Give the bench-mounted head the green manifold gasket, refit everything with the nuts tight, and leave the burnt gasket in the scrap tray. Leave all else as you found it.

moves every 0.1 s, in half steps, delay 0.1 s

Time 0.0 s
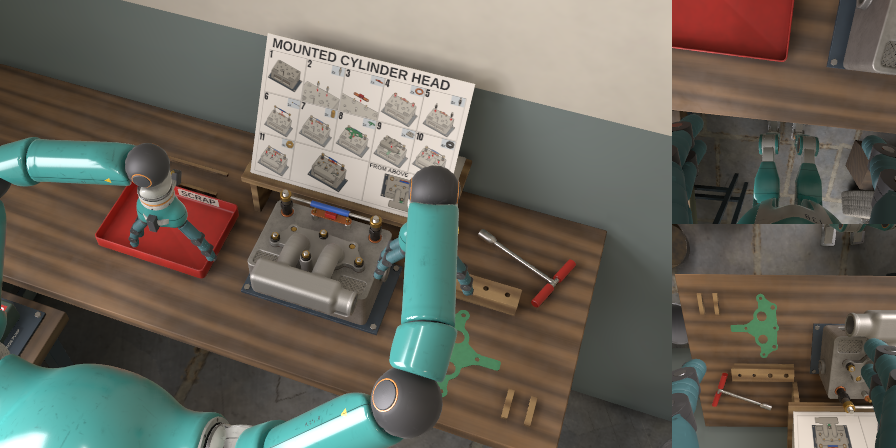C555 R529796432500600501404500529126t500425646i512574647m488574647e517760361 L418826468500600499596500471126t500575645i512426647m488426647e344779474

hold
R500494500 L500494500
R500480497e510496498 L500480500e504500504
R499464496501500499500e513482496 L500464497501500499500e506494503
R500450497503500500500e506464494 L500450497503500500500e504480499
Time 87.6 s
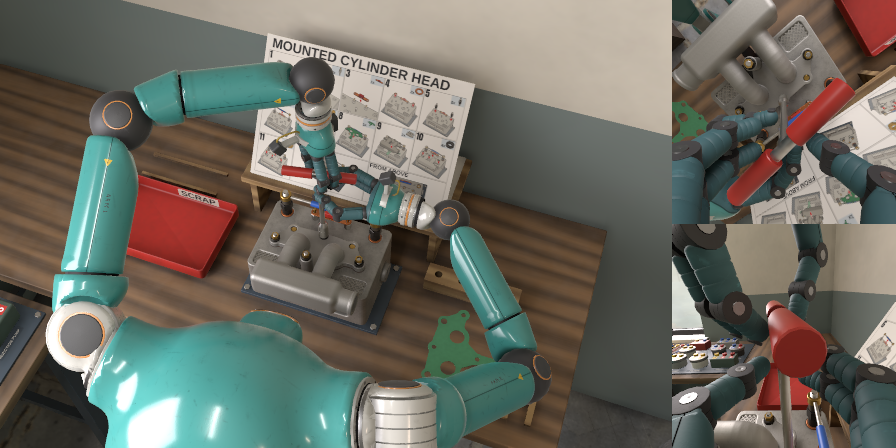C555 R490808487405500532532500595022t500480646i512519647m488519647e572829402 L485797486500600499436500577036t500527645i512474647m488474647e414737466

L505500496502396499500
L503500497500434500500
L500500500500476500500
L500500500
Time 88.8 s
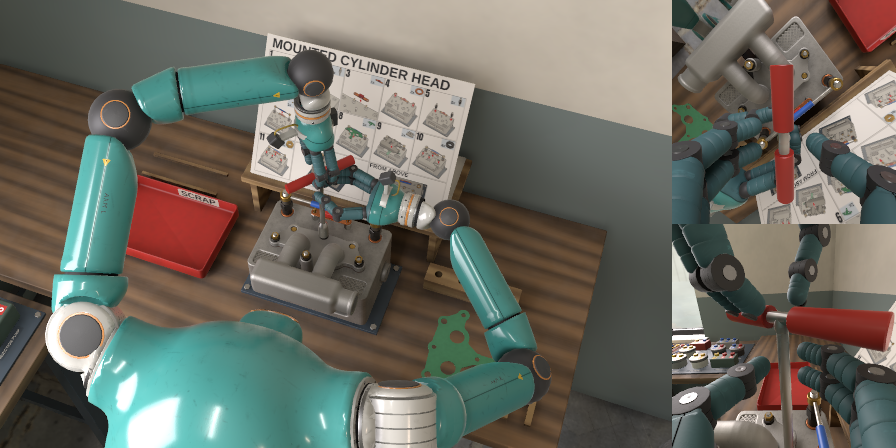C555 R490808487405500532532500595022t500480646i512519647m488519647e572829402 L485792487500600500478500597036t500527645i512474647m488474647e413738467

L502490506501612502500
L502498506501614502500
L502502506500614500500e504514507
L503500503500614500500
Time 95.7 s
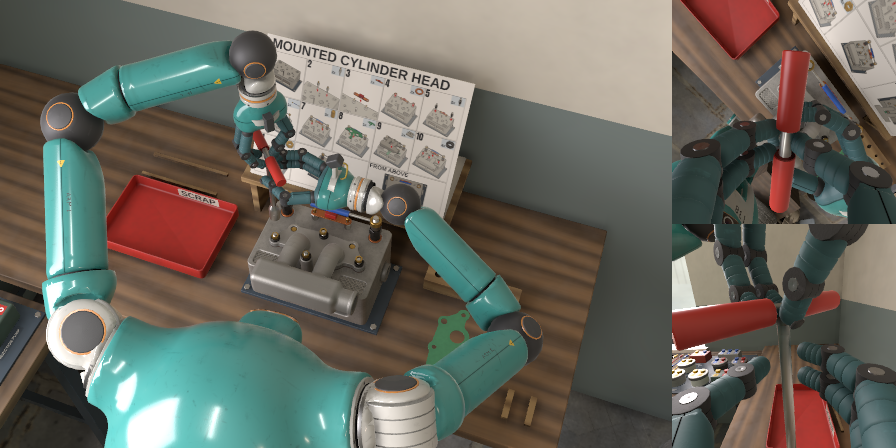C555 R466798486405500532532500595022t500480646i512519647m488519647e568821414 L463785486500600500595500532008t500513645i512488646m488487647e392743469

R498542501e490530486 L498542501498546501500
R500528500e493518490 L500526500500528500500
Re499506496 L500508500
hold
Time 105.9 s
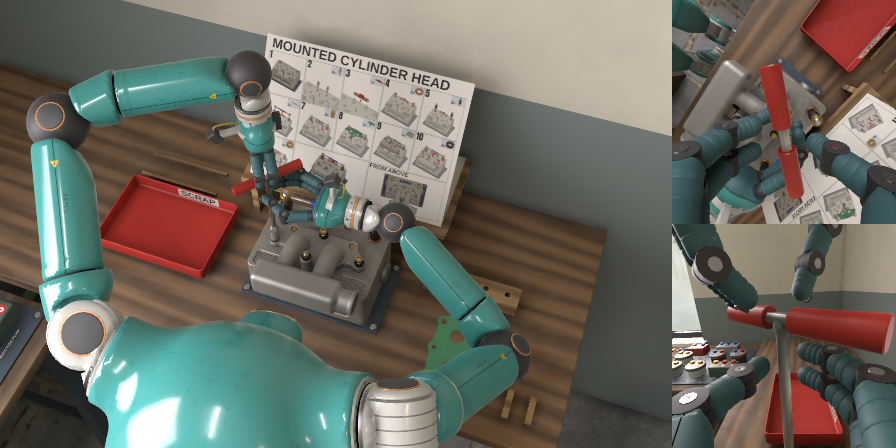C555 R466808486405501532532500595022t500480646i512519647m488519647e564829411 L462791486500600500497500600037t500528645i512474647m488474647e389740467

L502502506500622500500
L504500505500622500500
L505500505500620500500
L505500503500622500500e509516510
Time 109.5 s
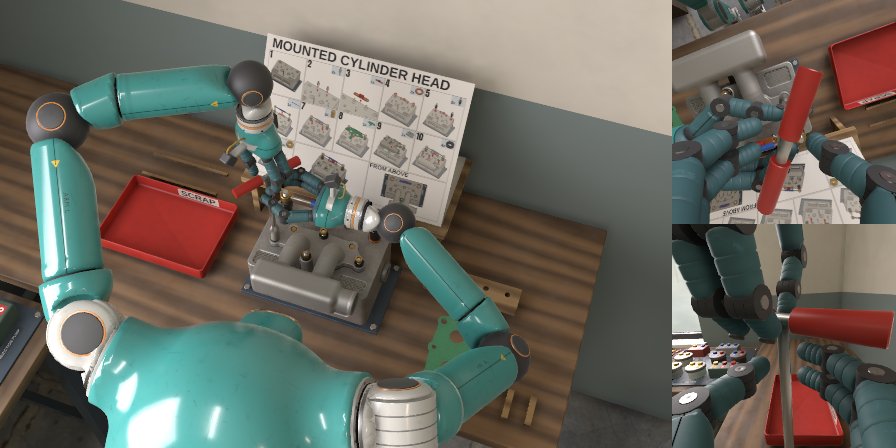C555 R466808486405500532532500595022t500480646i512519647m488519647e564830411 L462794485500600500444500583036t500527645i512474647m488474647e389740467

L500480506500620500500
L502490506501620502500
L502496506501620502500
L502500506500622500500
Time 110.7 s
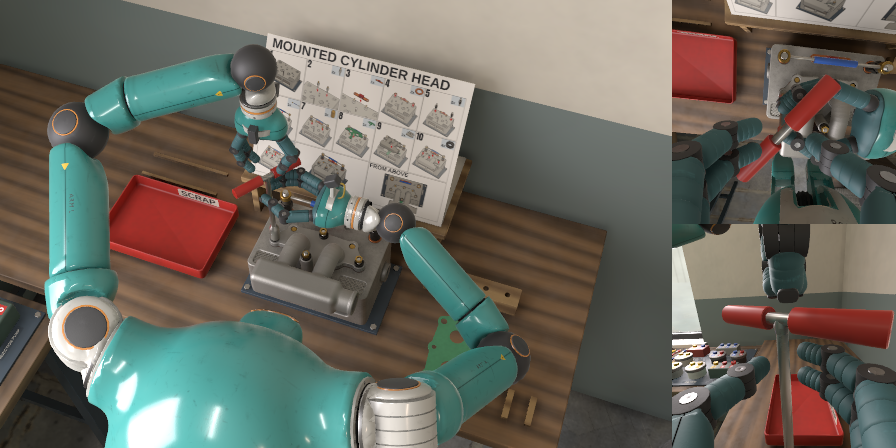C555 R466808486405500532532500595022t500480646i512519647m488519647e564830411 L464791487500600500587500450036t500527645i512474647m488474647e393750472

L500546500500518500500
L497538503500454500500
L495512504500404500500e492488494
L494498502502384499500e491476490
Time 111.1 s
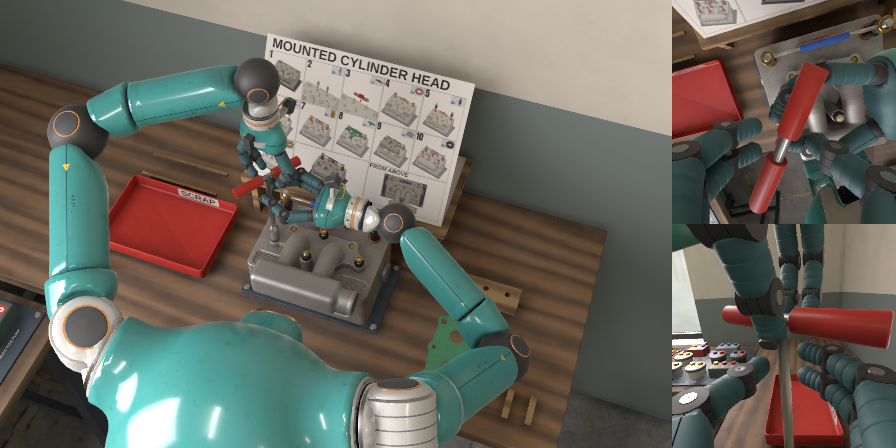C555 R466808486405500532532500595022t500480646i512519647m488519647e564830411 L464798487500600500588500453036t500527645i512474647m488474647e391751473

L494498500502380499500
L494502500499380498500t500501500
L496498499499378498500
L495500497500378500500e495476489
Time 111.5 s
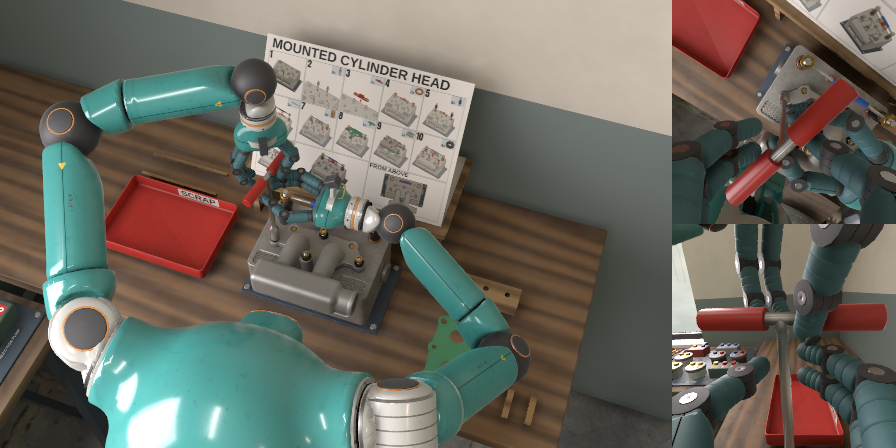C555 R466808486405500532532500595022t500480646i512519647m488519647e564830411 L462798487500600500592500539037t500527645i512474647m488474647e390747471

L496500495500378500500
L496500493500378500500t500499500
L496500495500378500500
L498500494500378500500
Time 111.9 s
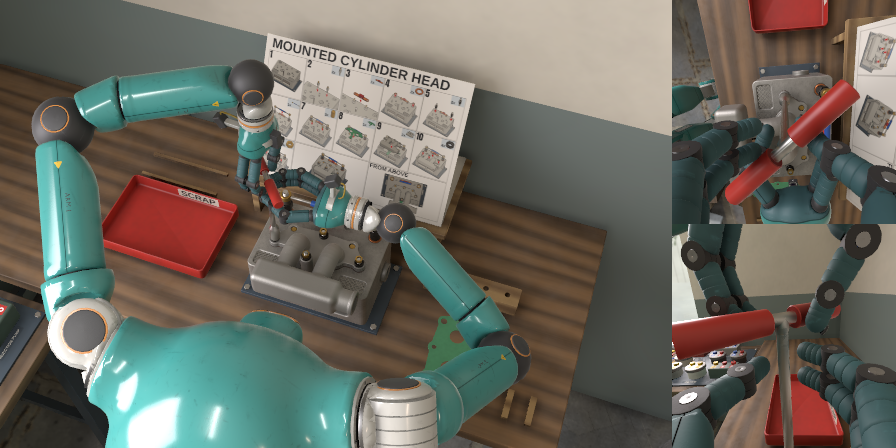C555 R466808486405500532532500595022t500480646i512519647m488519647e565830411 L461798486500600500526500597037t500528646i512474647m488474647e389743469

L502498493500380500500e502472485
L502500493500380500500
L505500495500380500500
L505502496500378500500
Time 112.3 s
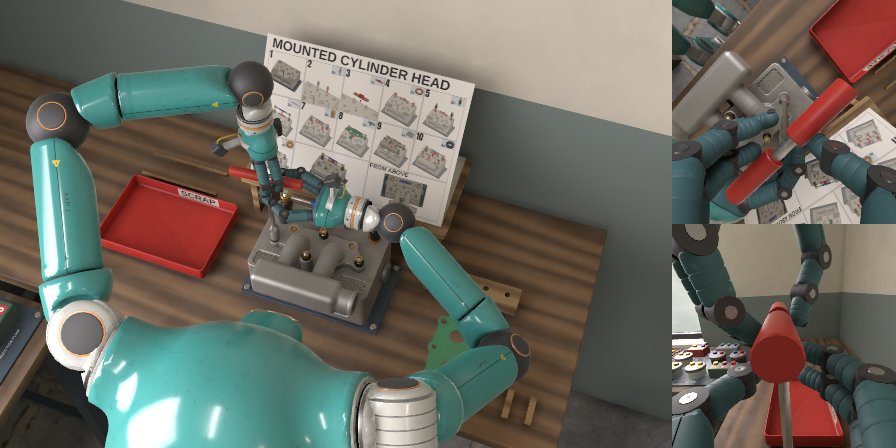C555 R466808486405500532532500595022t500480646i512519647m488519647e564830410 L462797485500600500441500581037t500527646i512474647m488474647e389737466

L504498499502394499500
L500498500500478500500
L496494501500568500500
L495480504500612500500e493512506
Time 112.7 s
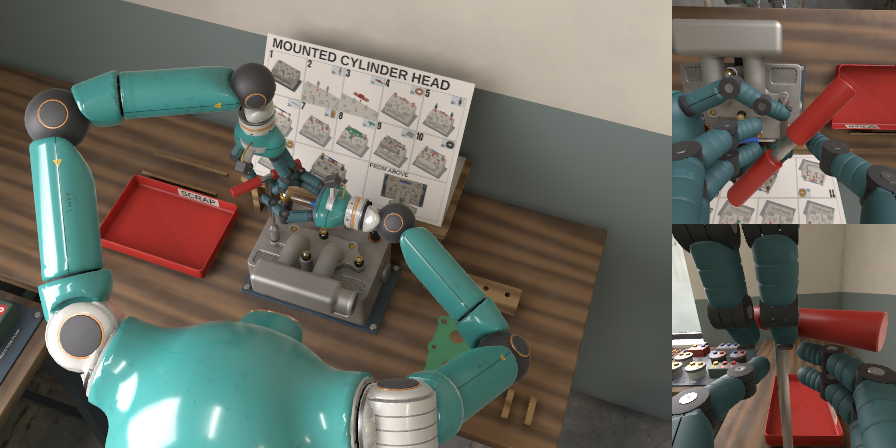C555 R466808486405500532532500595022t500480646i512519647m488519647e564830410 L462797484500600500414500551036t500527646i512474647m488474647e390737465

L495468505500622500500e497506503
L499470504500620500500
L500480506500620500500
L500490506500622500500
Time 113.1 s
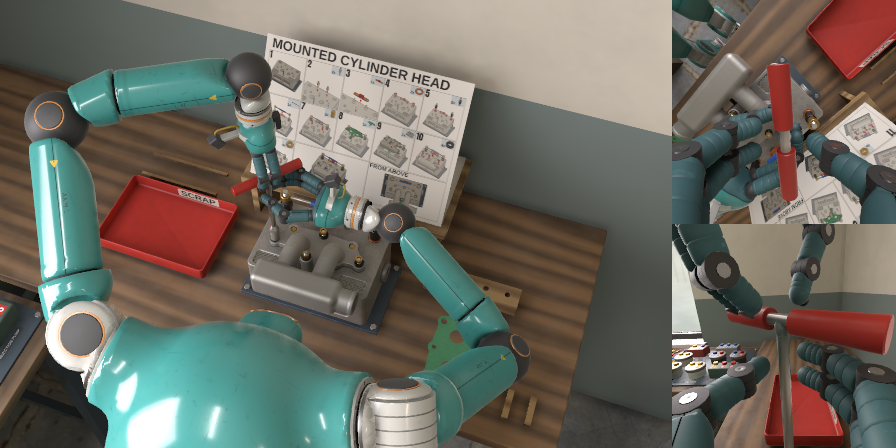C555 R466808486405500532532500595022t500480646i512519647m488519647e564830410 L462792485500600500485500599036t500527646i512474647m488474647e389739467

L502496506501620502500
L504500505501620502500
L504500505501622502500e507518510
L505500503500622500500
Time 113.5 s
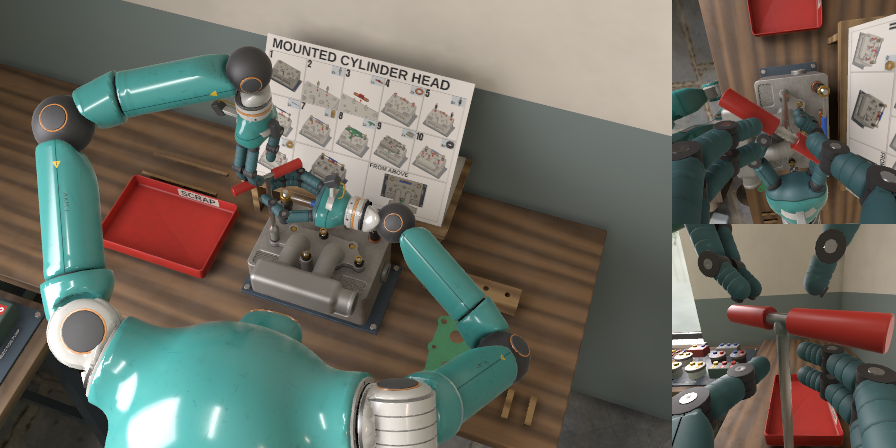C555 R466808486405500532532500595022t500480646i512519647m488519647e564830411 L462791487500600500568500573036t500527646i512474647m488474647e390744470

L505500503500622500500
L507500502500620500500
L506500500501620502500e510514507
L506500498501622502500
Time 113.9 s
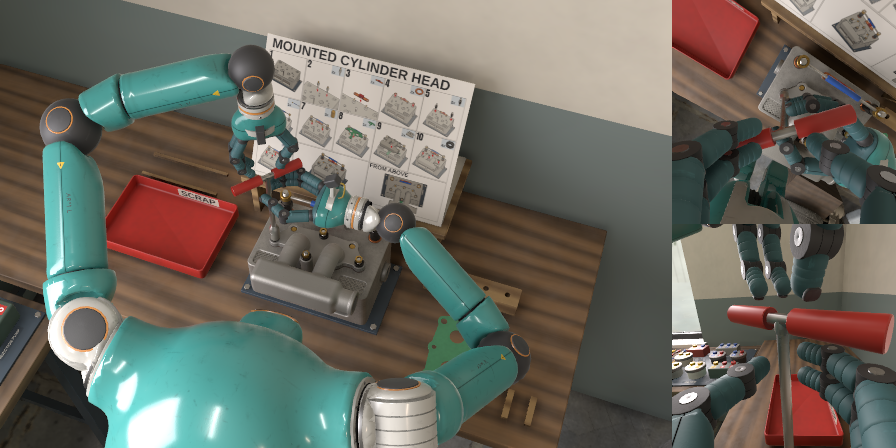C555 R466808486405500532532500595022t500480646i512519647m488519647e564830411 L463791487500600500600500492036t500527646i512474647m488474647e392748472

L505500496500614500500
L503502497500572500500
L500500500500526500500
L500500500
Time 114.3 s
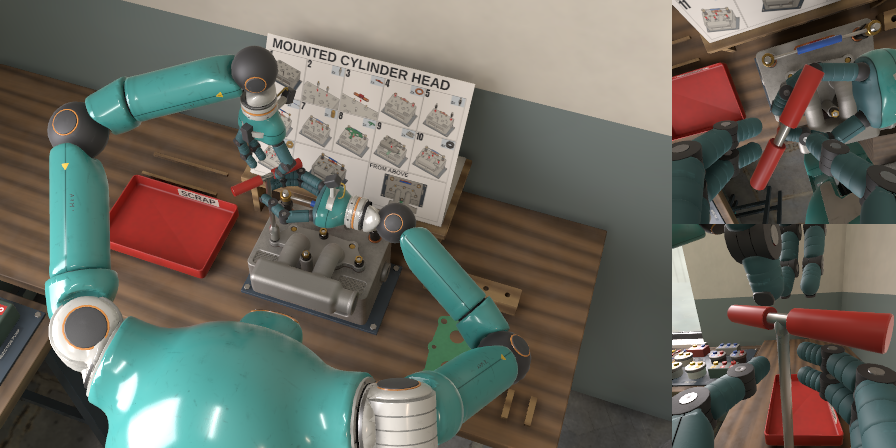C555 R466808486405500532532500595022t500480646i512519647m488519647e564830411 L464791487500600500574500433036t500527646i512474647m488474647e393751473

hold
L500504500
L500526500
L499546502500490500500
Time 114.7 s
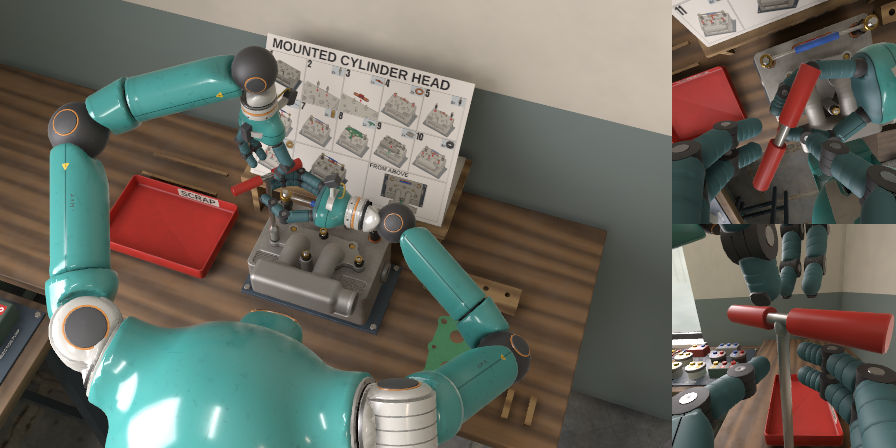C555 R466808486405500532532500595022t500480646i512519647m488519647e564830411 L464791487500600500574500433036t500527646i512474647m488474647e392752473

L497536505500450500500
L495512504500406500500e492488494
L494500500500384500500e493476490
L494498500500380500500
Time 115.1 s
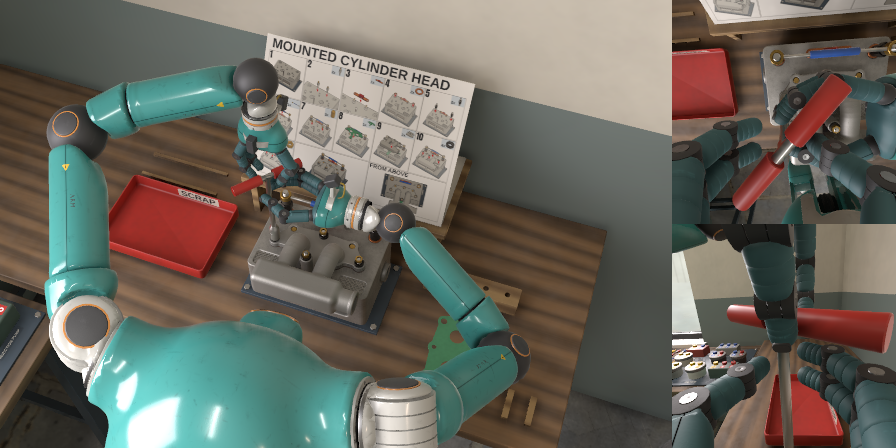C555 R466808486405500532532500595022t500480646i512519647m488519647e564829411 L463797487500600500596500474036t500527646i512474647m488474647e391751472

L494500500500380500500
L494500500500380500500
L495500497500378500500
L496500495499378498500e493476490
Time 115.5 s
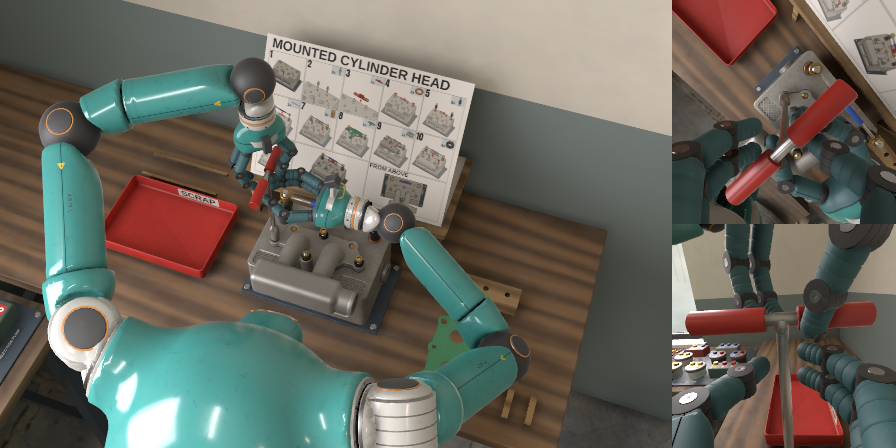C555 R466808486405500532532500595022t500480646i512519647m488519647e564830410 L462797487500600500581501559036t500527646i512474647m488474647e389748471

L498500494502378499500
L498500494500380500500
L500498494500380500500
L500500494500378500500
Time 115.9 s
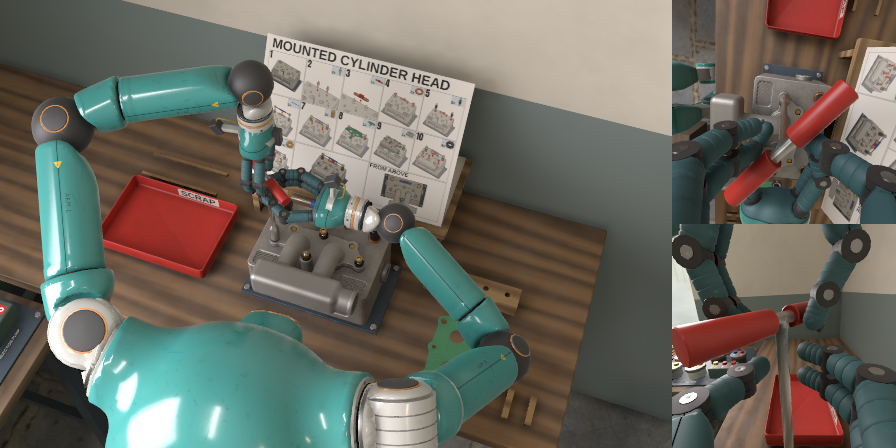C555 R466808486405500532532500595022t500480646i512519647m488519647e564830411 L461797486500600500493500600036t500527646i512474647m488474647e389743469

L502500493500378500500
L503500495500380500500e502472485
L503500497500380500500
L503500497500394500500
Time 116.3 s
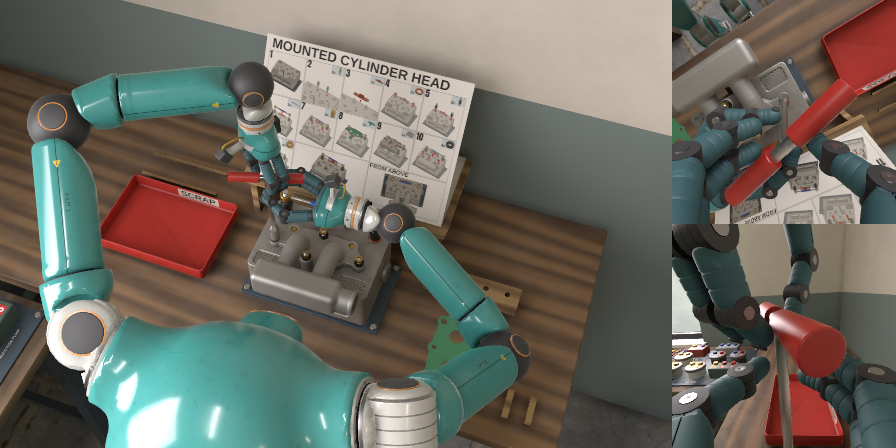C555 R466808486405500532532500595022t500480646i512519647m488519647e564830411 L462797485500600500424500566036t500527646i512474647m488474647e390737466

L502498499500478500500
L498494501500568500500m500501499
L495480504500612500500
L495468505500622500500m500499500
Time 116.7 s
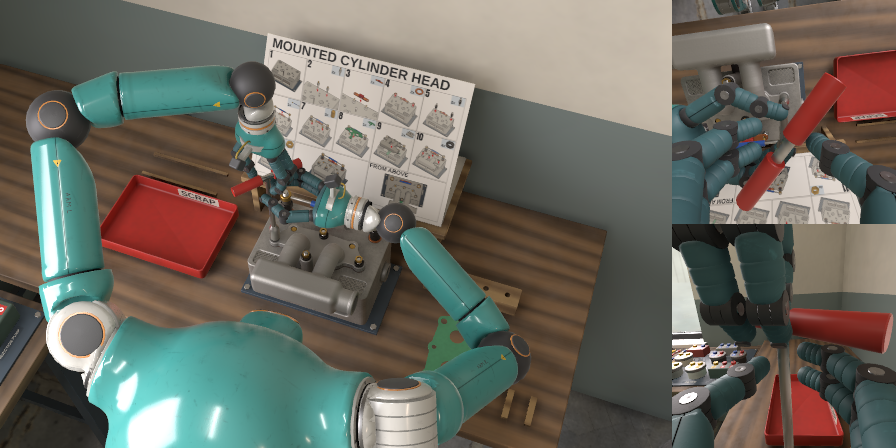C555 R466808486405500532532500595022t500480646i512519647m488519647e564830411 L462796485500600500427500568036t500527646i512474647m488474646e389739467

L497470505500620500500m500499501e499506502
L500480506500620500500
L502490506500622500500
L502500508501622502500
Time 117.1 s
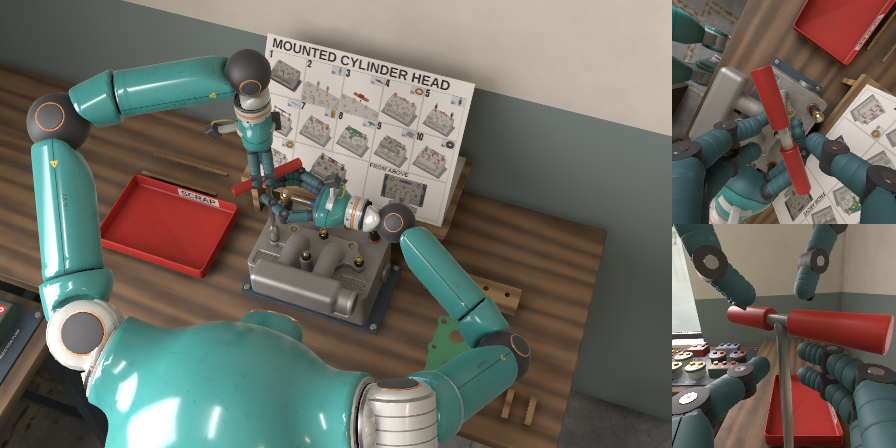C555 R466808486405500532532500595022t500480646i512519647m488519647e564830410 L461791486500600500507500600036t500527646i512474647m488473647e389742468

L502500506501622502500
L504498505500622500500
L505500503500620500500
L505500503500620500500e508514508
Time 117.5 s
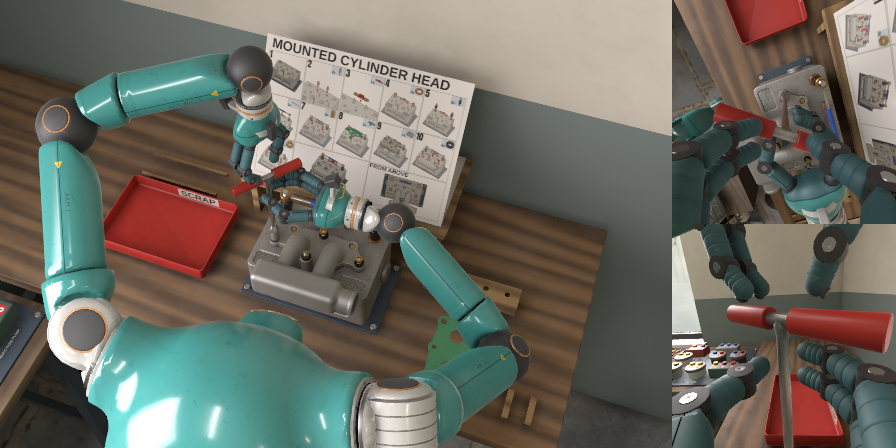C555 R466808486405500532532500595022t500480646i512519647m488519647e564830410 L462791487500600500583500555036t500527646i512474647m488473647e391747471

L507500502500620500500
L506500500500620500500
L506500498501622502500
L505506496501614502500e505506503
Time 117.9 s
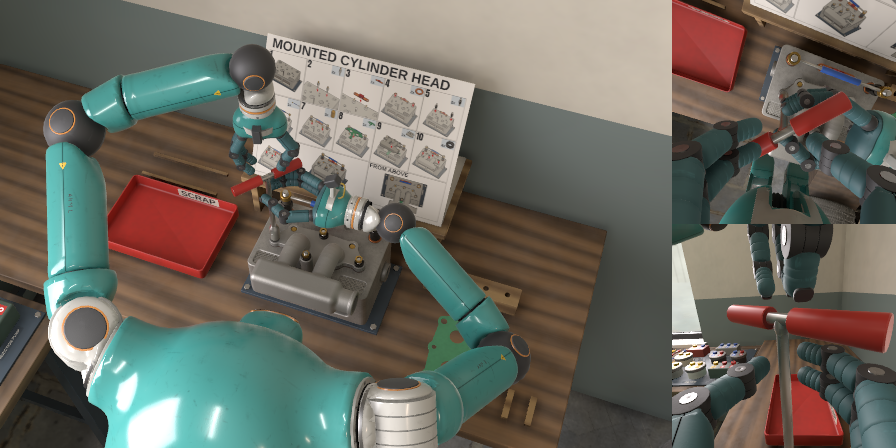C555 R466808486405500532532500595022t500480646i512519647m488519647e564830411 L463791487500600500596500470036t500527646i512474647m488474647e392751473

L503526497500572500500e496498499
L500544500500518500500e490506501
L497536503500454500500e492504500
L497514503499406498500e490490494
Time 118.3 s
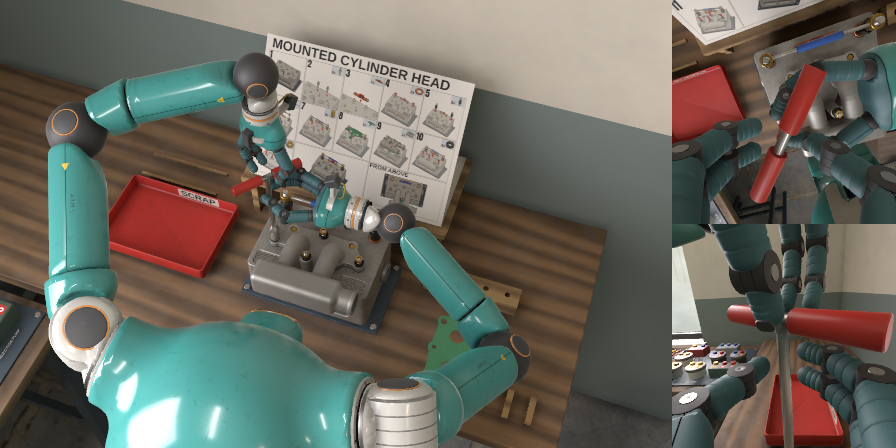C555 R466808486405500532532500595022t500480646i512519647m488519647e564830411 L464797487500600500578500438036t500527646i512474647m488474647e391751473

L494500502499384498500
L494498500500378500500
L494500500500378500500
L493500498500380500500m500501499
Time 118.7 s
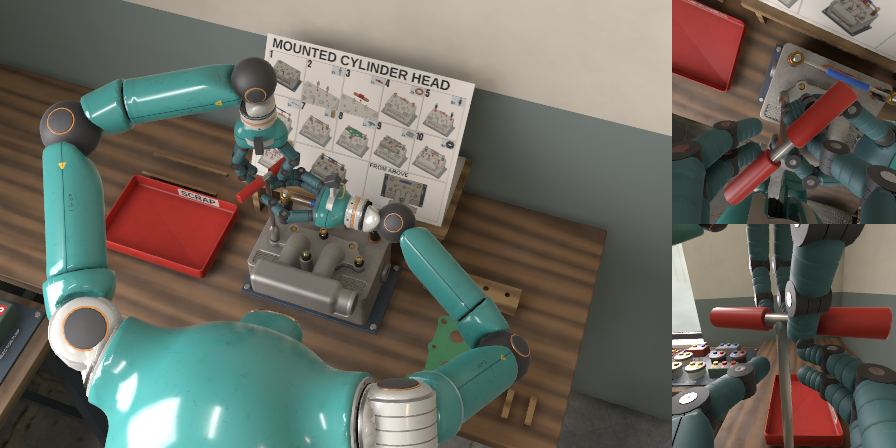C555 R466808486405500532532500595022t500480646i512519647m488519647e564830411 L463798487500600500598500518037t500527646i512474647m488473647e390748471

L495500497500378500500e495476489
L496500495500378500500
L496498495500378500500
L498498494500380500500
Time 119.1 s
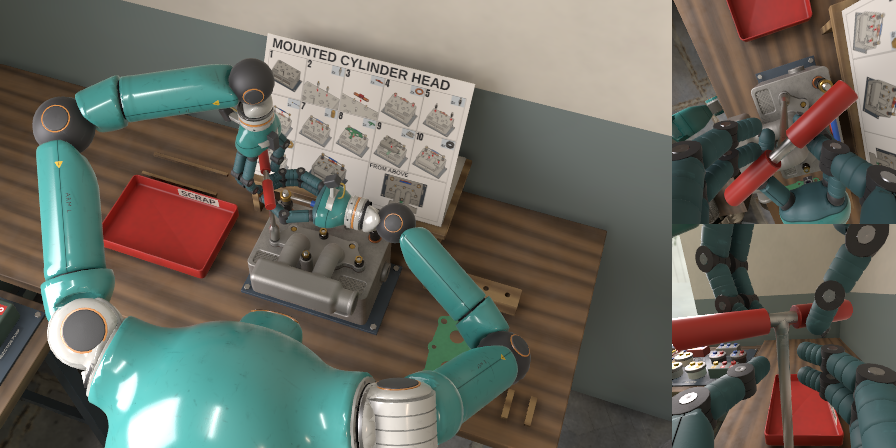C555 R466808486405500532532500595022t500480646i512519647m488519647e564830411 L462798487500600500547500588036t500527646i512474647m488474646e389743469

L500500494500380500500
L500500494500380500500e500474485
L500500494500378500500
L503500495502378499500m500501500
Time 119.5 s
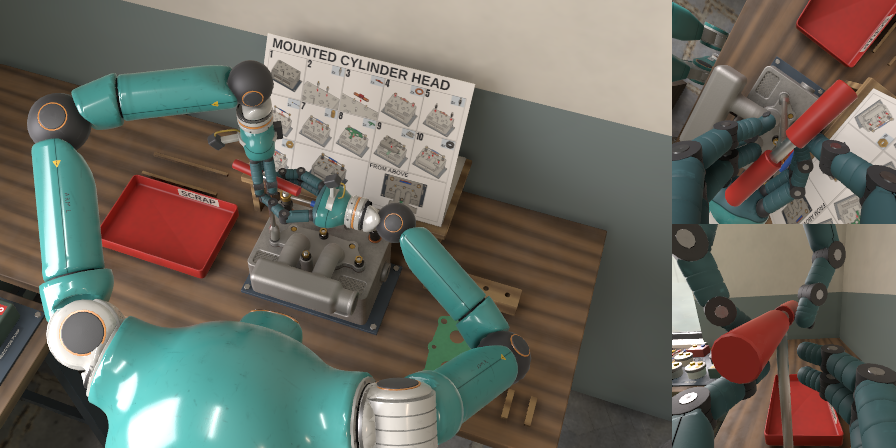C555 R466808486405500532532500595022t500480646i512519647m488519647e564829411 L461797485500600500461500592036t500527646i512474647m488474646e389738466

L505502495500378500500
L505500496500388500500
L504500499500428500500
hold
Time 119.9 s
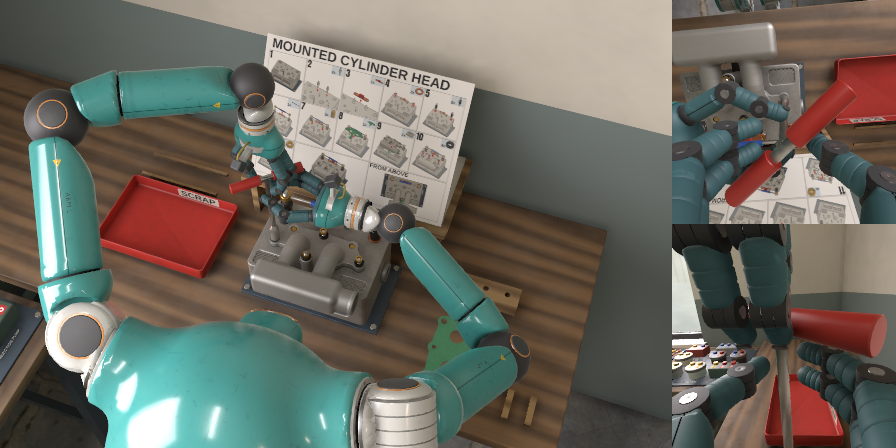C555 R466808486405500532532500595022t500480646i512519647m488519647e564830410 L462798485500600500405500533036t500527646i512474647m488474646e391734464

hold
hold
L498498501500550500500m500500501e494504502
L497492503500600500500m500500501
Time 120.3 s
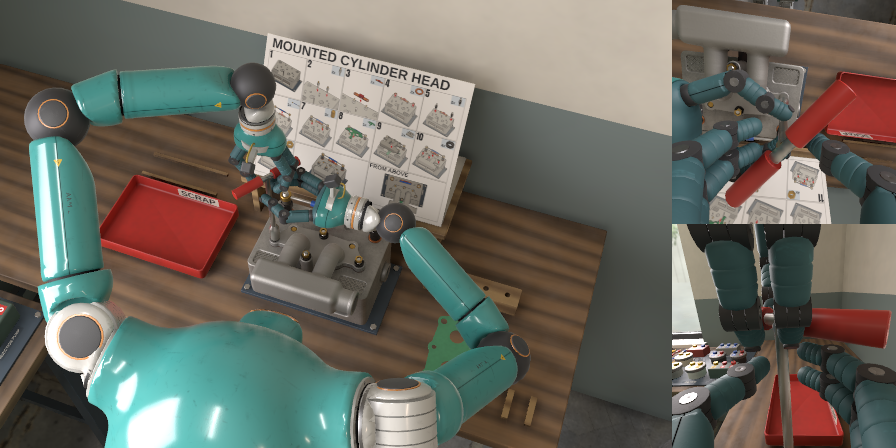C555 R466808486405500532532500595022t500480646i512519647m488519647e564830411 L462797485500600500409500541036t500527646i512474647m488474647e390734464

L495480504500620500500m500499500
L495468505500620500500
L497470505500620500500m500500499
L500480506500622500500e502512508
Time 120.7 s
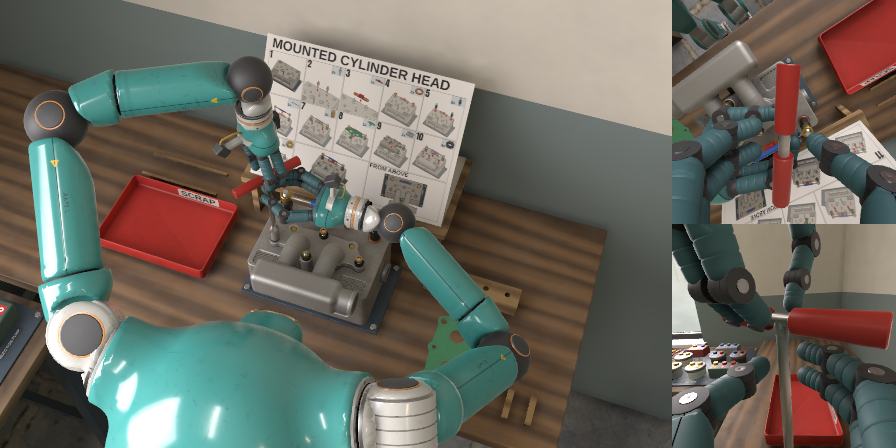C555 R466808486405500532532500595022t500480646i512519647m488519647e564830411 L461792486500600500474500597036t500527646i512474647m488474647e389738466

L500490506501622502500e505514509
L502496506501620502500e503518510
L504500505500620500500
L504500505500620500500
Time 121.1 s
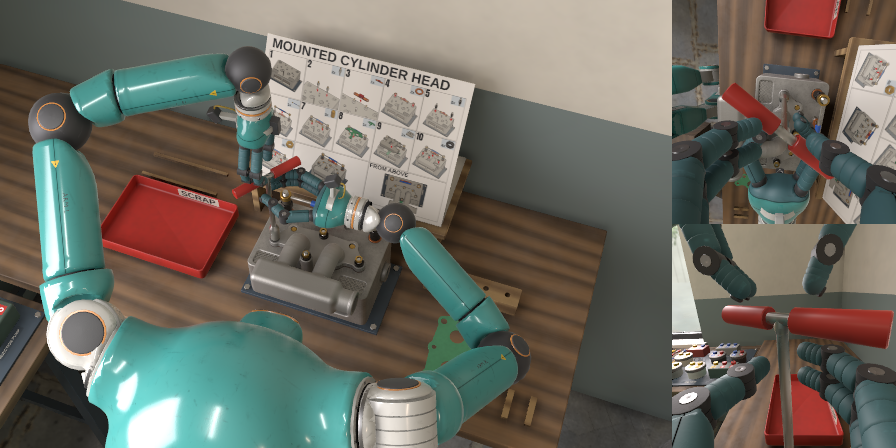C555 R466808486405500532532500595022t500480646i512519647m488519647e564829411 L462790487500600500550500587036t500527646i512474647m488474646e390742468

L504504505501622502500
L507500502501622502500
L506500500500622500500e507516509
L506500498500622500500
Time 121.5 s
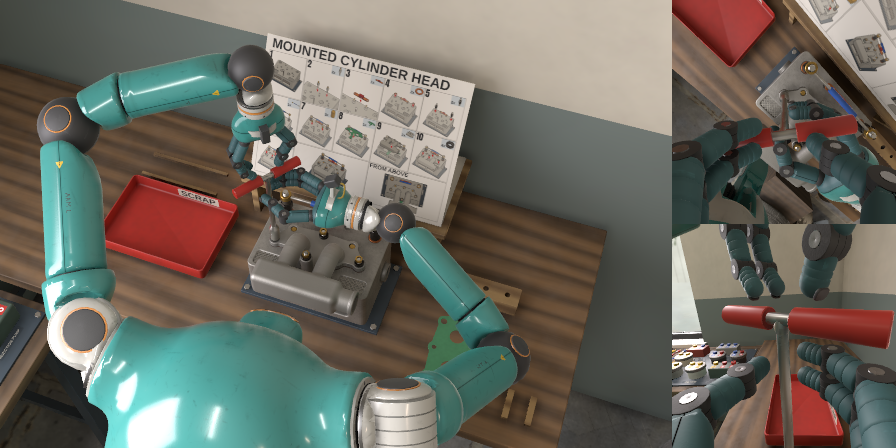C555 R466808486405500532532500595022t500480646i512519647m488519647e564830411 L463791487500600500599500514036t500527646i512474647m488474646e391747471

L504500499500620500500
L506504498501614502500
L504526499501572502500
L502546499500518500500
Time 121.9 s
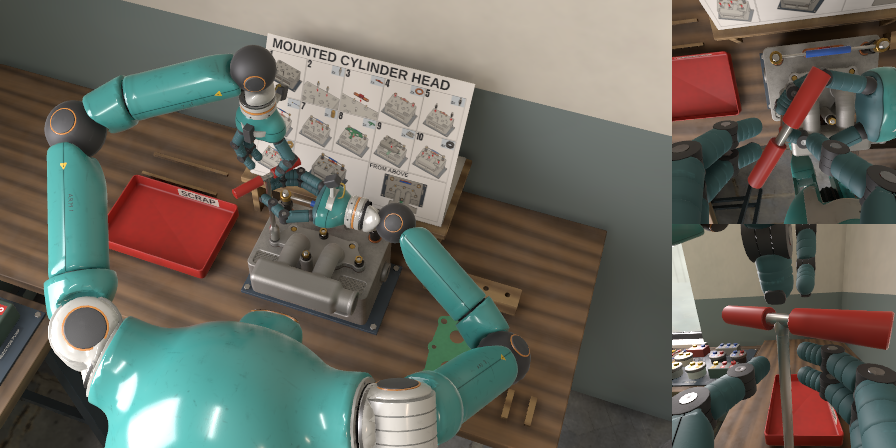C555 R466808486405500532532500595022t500480646i512519647m488519647e564830411 L464793487500600501575501434036t500527646i512474647m488474646e392751473

L496536501499454498500e490504501
L495512504500404500500
L494500502500382500500
L496500499499380498500
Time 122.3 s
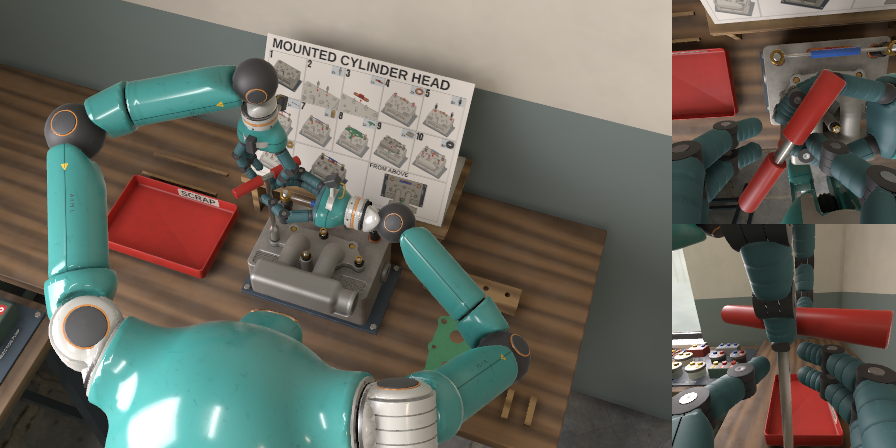C555 R466808486405500532532500595022t500480646i512519647m488519647e564830411 L463797488499600500597501474036t500527646i512474647m488474646e391750472

L494500500499380498500
L494500500500380500500e493478490
L495500497500380500500
L496498495500380500500
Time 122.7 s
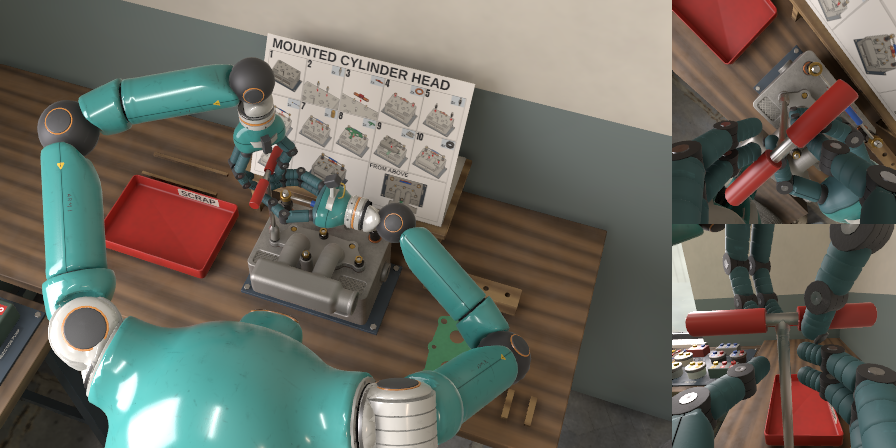C555 R466808486405500532532500595022t500480646i512519647m488519647e564830411 L462798487500600500581500559036t500527646i512474647m488473646e389746470

L496500495500378500500m500501501
L498500494500378500500e496474487
L498500494500378500500
L500498494500378500500m500501500
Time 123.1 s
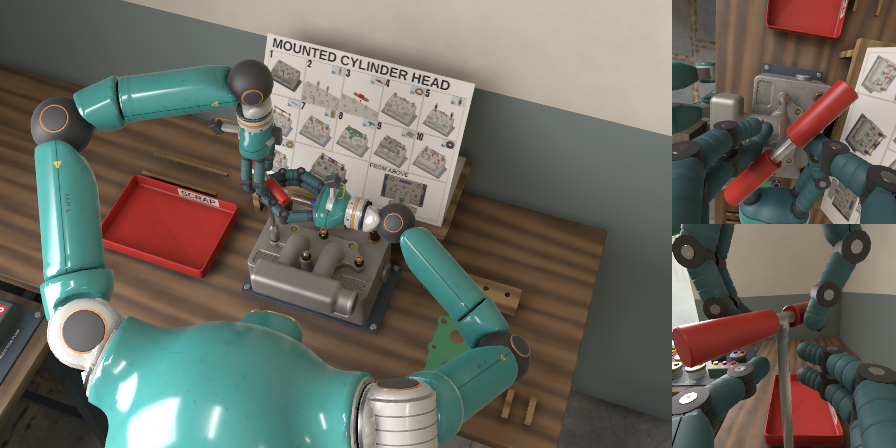C555 R466808486405500532532500595022t500480646i512519647m488519647e564830411 L461798486500600500504500600037t500527646i512474647m488473647e389741468

L502500493500380500500
L505500495500380500500
L505500495500378500500m500501499
L503500497500396500500e506474486
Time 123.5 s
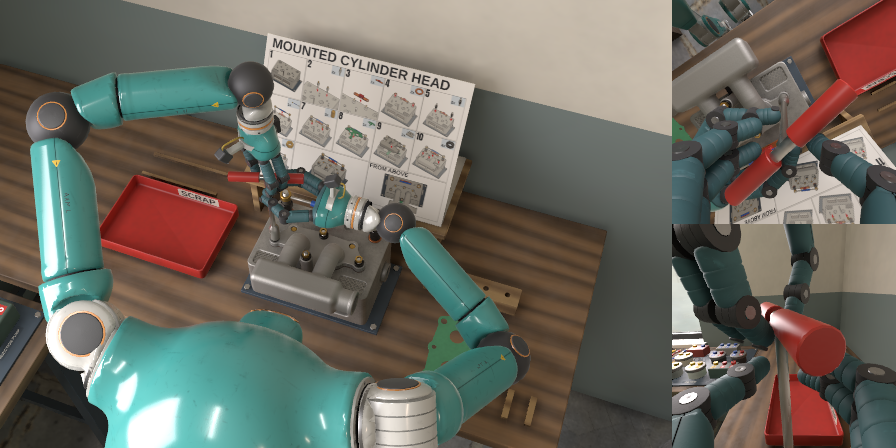C555 R466808486405500532532500595022t500480646i512519647m488519647e564830410 L462797485500600500424500565036t500527646i512474647m488474647e390737466

L500498500500480500500
L497494503500568500500
L495480505500612500500
L495468505500622500500
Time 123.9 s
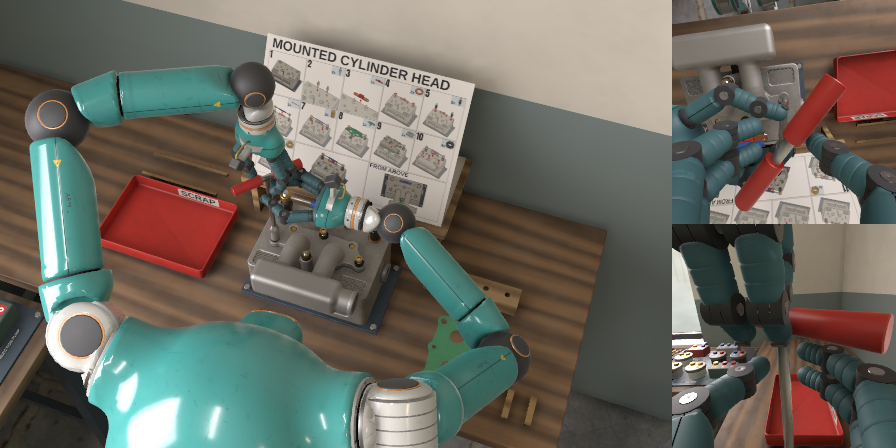C555 R466808486405500532532500595022t500480646i512519647m488519647e564830411 L462796485500600500427500568036t500527646i512474647m488474646e389738466

L497470505500620500500m500499500
L499480504500622500500
L502490506500620500500e502514508
L502496506501620502500e507514509
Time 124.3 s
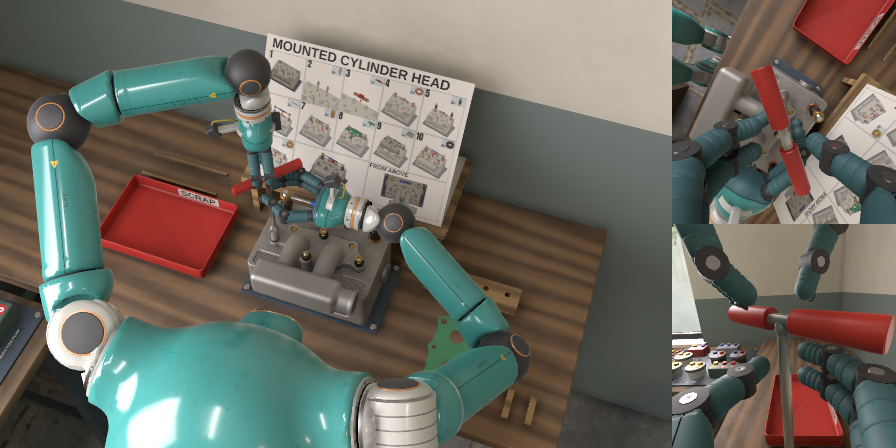C555 R466808486405500532532500595022t500480646i512519647m488519647e564830411 L461791486500600500508500600036t500527646i512474647m488474646e389741468

L504500505501622502500
L504502505501622502500
L504500505500620500500
L505500503500620500500e507516509
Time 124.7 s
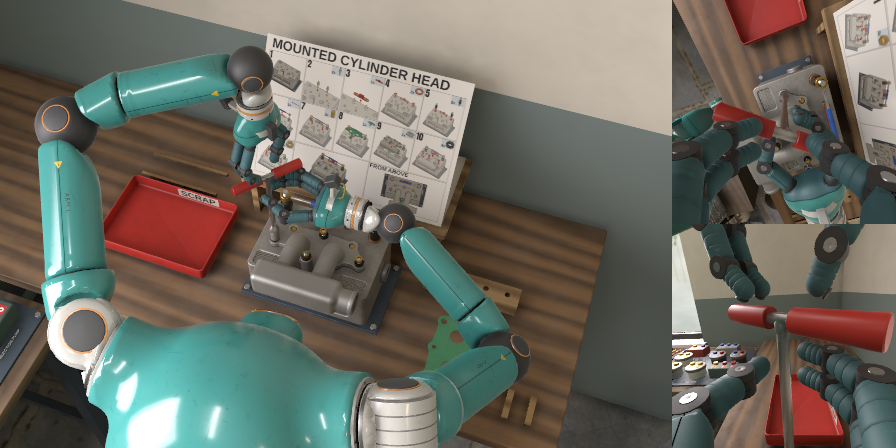C555 R466808486405500532532500595022t500480646i512519647m488519647e564830411 L462791487500600500583500556036t500527646i512474647m488474646e391746470

L506500500498620501500
L506500498500622500500
L506500498500622500500
L506500498501612502500
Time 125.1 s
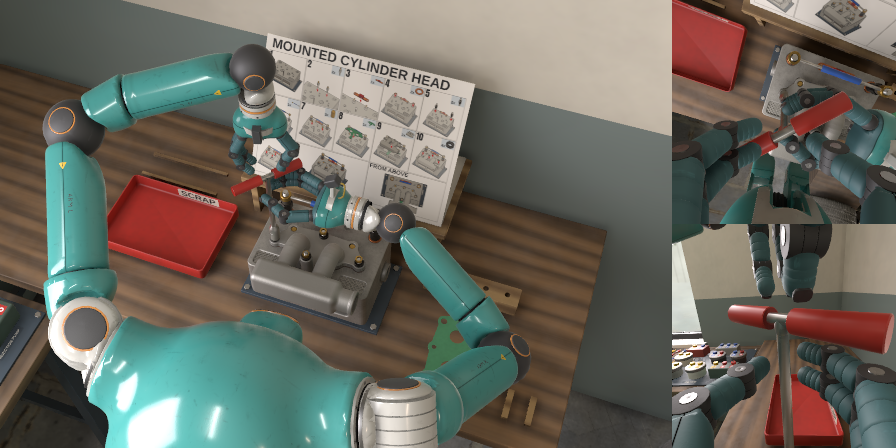C555 R466808486405500532532500595022t500480646i512519647m488519647e564830411 L463791487500600500595500469036t500527646i512474647m488474646e392750472

L504500499500570500500
L501500498500526500500
hold
L500500500500500500500
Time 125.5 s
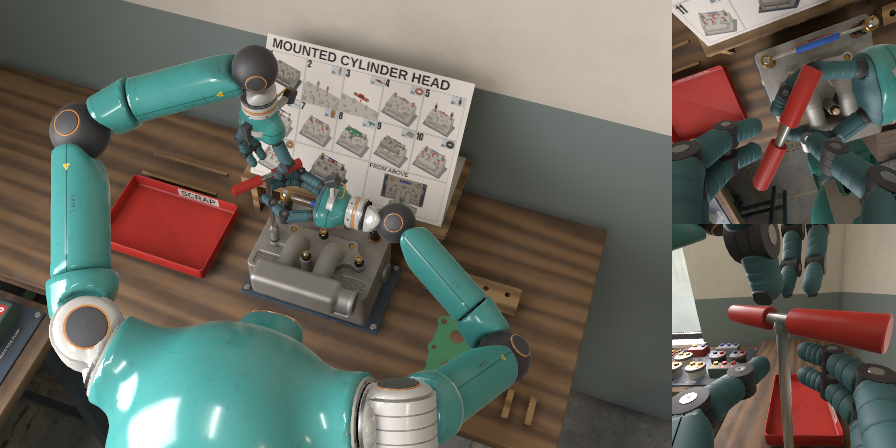C555 R466808486405500532532500595022t500480646i512519647m488519647e564830411 L464791487500600500574500433036t500527646i512474647m488474646e393751473

hold
L500504500
L500526500e494506500
L499546502500492500500e490514503
L497534503500450500500e492506500
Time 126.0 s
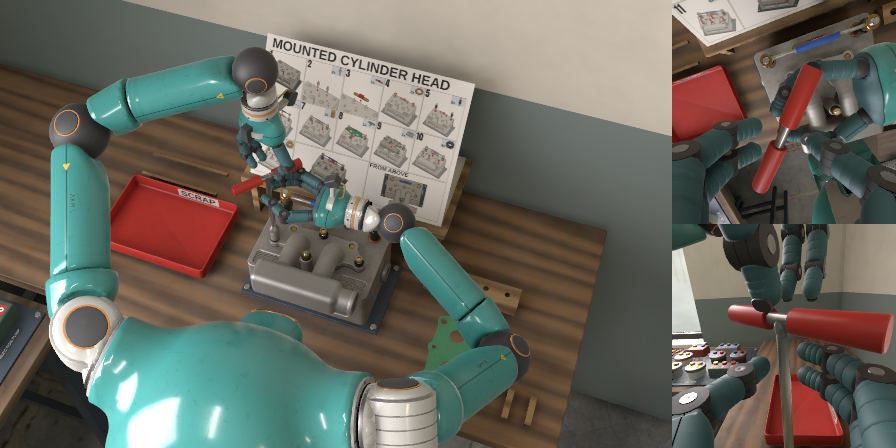C555 R466808486405500532532500595022t500480646i512519647m488519647e564829410 L464794487500600500574500433036t500527646i512474647m488474646e392753473

L495516504500404500500e493494498
L496498501502384499500e492482494
L494502500500380500500
L493500498499380498500
